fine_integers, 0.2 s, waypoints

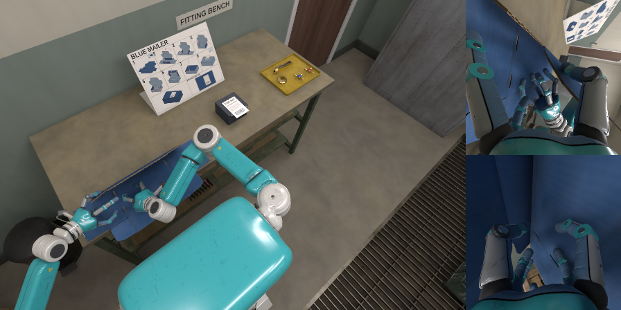R 451 58 873, 81 23 -54, -56 58 -59, 55, tips 0 -35 123, 33 0 123, 0 33 123, -34 0 123. L 454 150 930, 38 -84 -39, 80 8 60, 76, tips 0 44 123, 96 0 108, 0 -45 123, -96 0 108. Base. Camera -71 19 1820, 39 -35 -85, -63 -78 3
45106,5765,87268,-10902,18555,-2909,5477,0,-3489,12341,3309,0,12283,0,3328,12302,-3438,0,12315,45379,15004,93021,15858,11893,-2840,7552,0,4381,12327,9619,0,10835,0,-4511,12323,-9617,0,10837,0,0,0

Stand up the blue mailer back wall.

45074,5547,86306,-10959,18660,-2891,7369,0,-3513,12346,5342,0,12382,0,5145,12405,-3468,0,12321,47697,15037,94590,15120,13119,-4564,7416,0,4279,12326,9588,0,10872,0,-4548,12365,-9586,0,10874,-1,0,-1
